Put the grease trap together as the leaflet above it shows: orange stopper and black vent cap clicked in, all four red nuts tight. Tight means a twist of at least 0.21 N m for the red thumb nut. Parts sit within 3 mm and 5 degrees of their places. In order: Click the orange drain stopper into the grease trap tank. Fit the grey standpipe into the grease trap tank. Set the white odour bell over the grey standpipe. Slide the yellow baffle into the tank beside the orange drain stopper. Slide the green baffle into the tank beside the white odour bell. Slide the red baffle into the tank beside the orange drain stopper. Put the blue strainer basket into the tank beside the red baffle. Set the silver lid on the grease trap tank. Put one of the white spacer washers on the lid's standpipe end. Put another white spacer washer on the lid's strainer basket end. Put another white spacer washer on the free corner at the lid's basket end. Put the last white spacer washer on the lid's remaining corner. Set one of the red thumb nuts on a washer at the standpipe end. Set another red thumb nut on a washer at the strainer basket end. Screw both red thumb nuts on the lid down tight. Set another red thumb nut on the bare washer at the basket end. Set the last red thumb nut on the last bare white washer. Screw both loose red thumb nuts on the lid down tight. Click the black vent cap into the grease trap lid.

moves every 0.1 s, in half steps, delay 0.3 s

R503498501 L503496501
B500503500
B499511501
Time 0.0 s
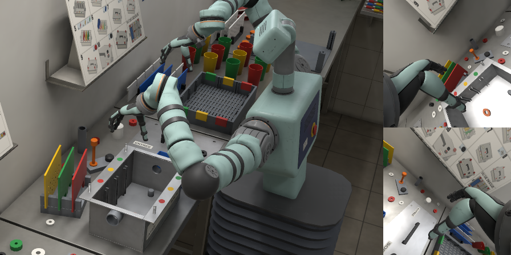C532 R513730712500600500408500540081t513490603i518589604m503590605e571685769 L484745628500600500592500460081t513510603i518411604m503410605e532727554

B497522502
B496532502
B495541502
B494550503
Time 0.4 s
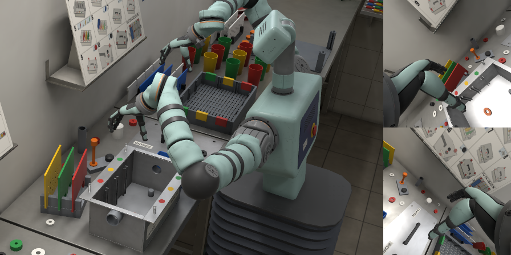C532 R512730709500600499408501539081t513490603i518589604m503590605e569685764 L483744625500600499592500461081t513510603i518411604m503410605e531727549

B494556504
B493561505
B493563505
B493564504
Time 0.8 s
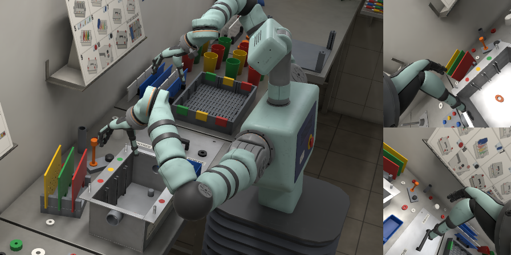C532 R506730686500600500408500538081t513490603i518589604m503590605e562685743 L477745602500600500592500462081t513510603i518411604m503410605e526727528

B493563504
B493560504
R505496504 B493555504
B494549504
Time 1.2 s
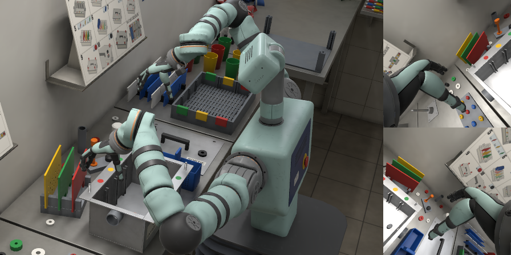C532 R498730660500600500407500537081t513490603i518589604m503590605e555685722 L470745576500600500593500463081t513510603i518411604m503410605e521727507

B495541503
B497532502
B498522501
B499511501
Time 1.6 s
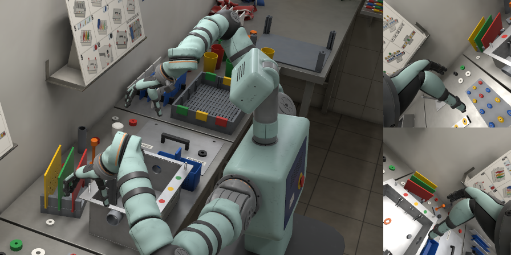C532 R491730633500600500407500536081t513490603i518589604m503590605e546685694 L464745549500600500593500464081t513510603i518411604m503410605e515726478

hold
hold
hold
L503498496
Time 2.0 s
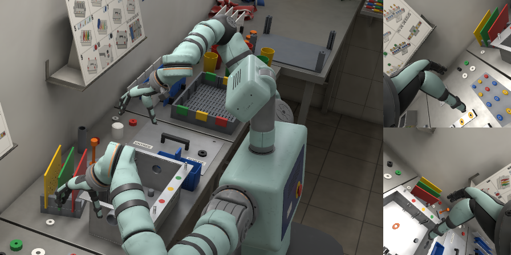C532 R489730628501600500407500536081t513490603i518589604m503590605e544685688 L462745543500600500593500464081t513510603i518411604m503410605e514725472

hold
hold
hold
hold
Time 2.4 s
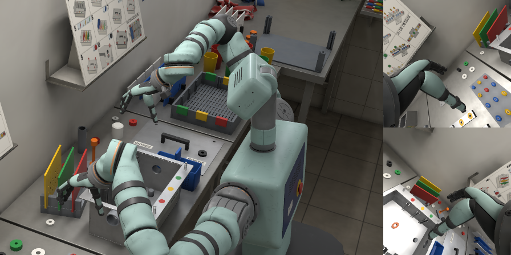C532 R489730628500600500407500536081t513490603i518589604m503590605e544685687 L463745543500600500593500464081t513510603i518411604m503410605e514727471

hold
hold
hold
Ri501500500
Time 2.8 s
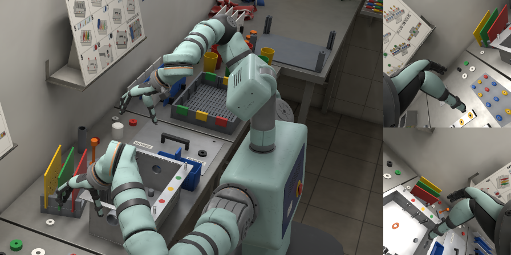C532 R489730628500600500407500536081t513490603i518589604m503590605e544685688 L463745543500600500593500464081t513510603i518411604m503410605e514726471

Rm501500500
Ri502500500m502500500
hold
hold
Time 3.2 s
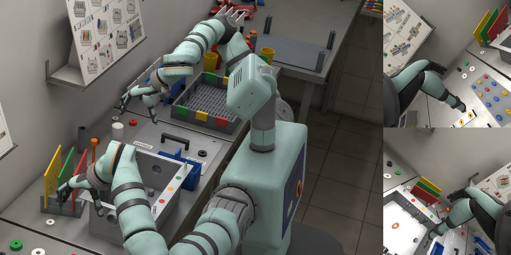C532 R489730628500600500407500536081t513490603i518589604m503590605e544685687 L463745543500600500593500464081t513510603i518411604m503410605e514727471

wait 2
R502498504i500499500
R498508513500504500500t500506501i500491501m500494500
R488522524500510500500t500511501i500486501m500488500
R474546541500520500500t500512501i500486501m500488500
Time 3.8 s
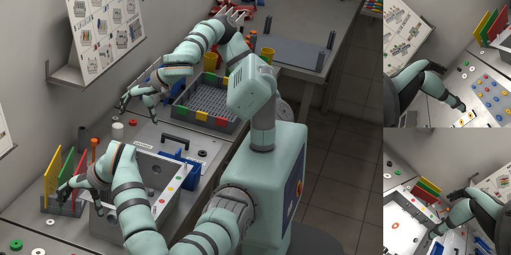C532 R489730628500600500407500536081t513490603i520589604m505590605e544685688 L463745543500600500593500464081t513510603i518411604m503410605e514727471

R460568557500530500500t500512500i500488500m500488500
R446574569501536502500t500511500i500489500m500488500
R437572578501538502500t500512500i500490500m500488500
R437570583501536502500t500511500i500496500m500490500
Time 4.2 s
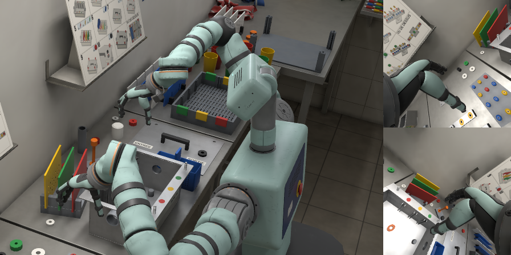C532 R484738635501600500411501546063t513501605i520574606m505578605e541690690 L463745543500600500593500464081t513510603i518411604m503410605e514727471

R438568585501530502500t500504500i500496500m500495500
R442570587501526502500t500503500i500498500m500497500
R445570588501524502500t500503499i500496499m500498499
R447572584499520503500t501517497i499491498m500491498
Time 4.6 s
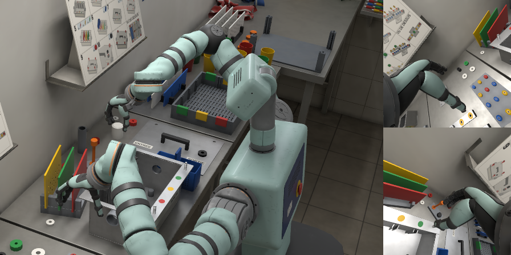C532 R470755652501600500427501569038t513514605i520564606m505565605e535699692 L462745543500600500593500464081t513510603i518411604m503410605e514727471

R454570576499518503500t500503500i500498500m500498500
R467556558501512502500t500497501i500503501m500501501
R481538537502506504500i501505501m500504501
R494518519501504502500
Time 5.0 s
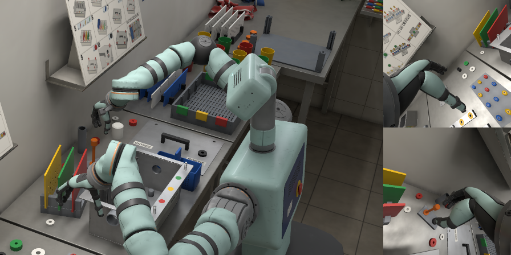C532 R457771671501600499440501580024t513522603i519558604m505559604e531711695 L463745543500600500593500464081t513510603i518411604m503410605e514727471

R501502506
R503498501501500502500
hold
hold
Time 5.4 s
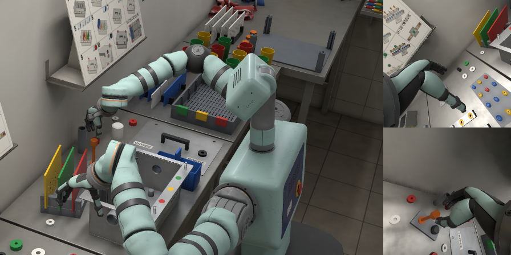C532 R453779678501600500444501583033t513516605i520562605m505562605e529715695 L463745543500600500593500464081t513510603i518411604m503410605e514727471

hold
hold
R504494503
R505494502
hold
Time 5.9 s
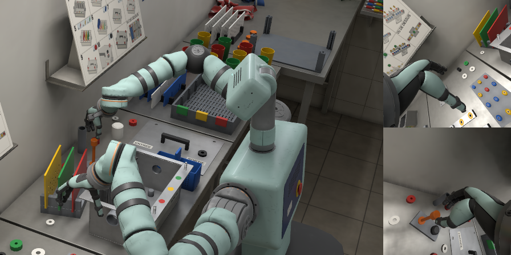C532 R453779678500600500444500583034t513516605i520562605m505562605e529715695 L463745543500600500593500464081t513510603i518411604m503410605e514727471

hold
hold
R503510501
R502522499
R502526499
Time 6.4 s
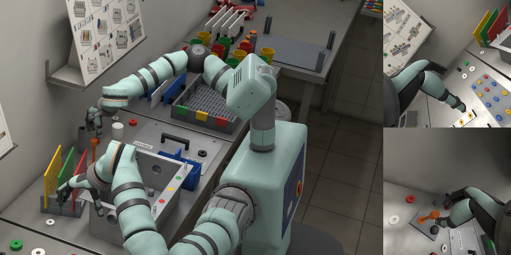C532 R454778678500600500444500583034t513516605i520562605m505562605e530714695 L463745543500600500593500464081t513510603i518411604m503410605e514727471

R503524501t500505500i500497500m500497500e496526505
R503524501t500507500i500495500m500495500e496528505
R503522501i500494500m500495500e496518500
R503510501t500506500i500494500m500495500e496506497
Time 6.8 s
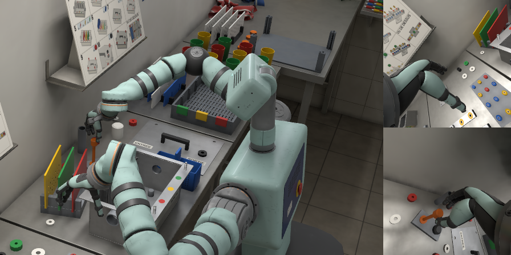C532 R453783677500600500444500583034t513516605i520562605m505562605e529717695 L463745543500600500593500464081t513510603i518411604m503410605e514727471

R503500501t500505500i500494500m500495500
Rt500505500i500494500m500495500
Rt500501500i500494500m500495500
Rt500507498i499497499m500498499
